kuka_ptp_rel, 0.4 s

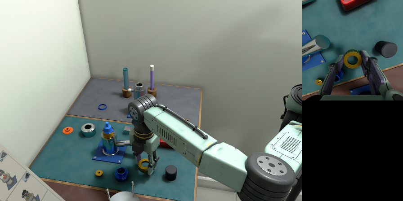R joints -78 103 90 105 -103 -87 -107, 668 203 862, 0 0 -100, -99 16 0, 46. Torso joints 618. Camera 414 727 1583, 32 -73 -61, -92 -40 0

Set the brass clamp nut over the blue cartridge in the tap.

PTP_REL {A1 4.98, A2 5.45, A3 -3.37, A4 -9.08, A5 -6.11, A6 -4.65, A7 -8.04}
GRIP(37.1)
